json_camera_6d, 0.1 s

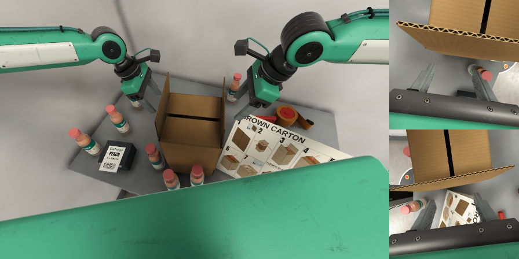R 127 -69 472, -35 45 82, 10 -85 52, 70. L -138 -99 566, 35 52 78, -12 85 -51, 69. Base. Head -10 58. Camera 749, 0 -52 -85
{"right": {"position": [0.127, -0.069, 0.472], "rotation": [-0.930, -0.268, -0.253, 0.104, -0.850, 0.517], "gripper": 0.070}, "left": {"position": [-0.138, -0.099, 0.566], "rotation": [0.929, -0.080, -0.361, -0.124, 0.853, -0.506], "gripper": 0.069}, "base": [0.000, 0.000, 0.000], "head": [-0.173, 1.018]}

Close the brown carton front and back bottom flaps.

{"right": {"position": [0.125, -0.044, 0.515], "rotation": [-0.931, -0.262, -0.255, 0.100, -0.853, 0.513], "gripper": 0.070}, "left": {"position": [-0.139, -0.066, 0.548], "rotation": [0.931, -0.094, -0.353, -0.110, 0.849, -0.516], "gripper": 0.069}, "base": [0.000, 0.000, 0.000], "head": [-0.172, 1.017]}
